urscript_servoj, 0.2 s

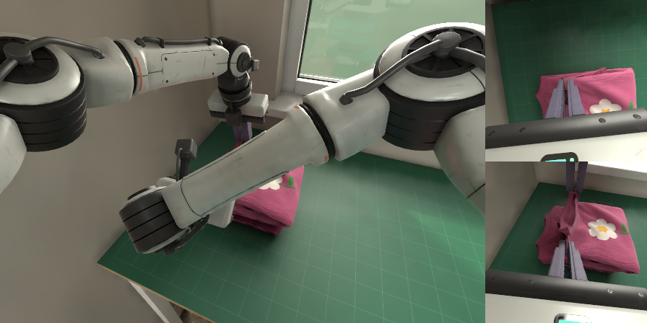R joints 104 -11 -114 98 -121 91 133, 494 50 868, 74 -20 -64, -30 -95 -5, 7. L joints 102 -4 -119 41 118 -66 -158, 649 -6 872, 22 -12 -97, -32 -95 5, 7. Torso joints 283. Base. Head 0 42. Camera 154 0 1258, 74 0 -67, 0 -100 0
servoj([1.8153, -0.1949, -1.9941, 1.7024, -2.1113, 1.5863, 2.3158]) # right
rq_move(242) # right
servoj([1.7841, -0.0742, -2.0837, 0.7200, 2.0643, -1.1580, -2.7579]) # left
rq_move(241) # left
set_torso([0.283])
set_base([0.000, 0.000, 0.0000])
set_head([0.0014, 0.7330])

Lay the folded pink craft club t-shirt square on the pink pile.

servoj([1.7926, -0.2241, -2.0086, 1.6581, -2.1243, 1.5704, 2.3041]) # right
rq_move(244) # right
servoj([1.7669, -0.0655, -2.0899, 0.7170, 2.0475, -1.1462, -2.7666]) # left
rq_move(244) # left
set_base([0.000, 0.000, -0.0001])
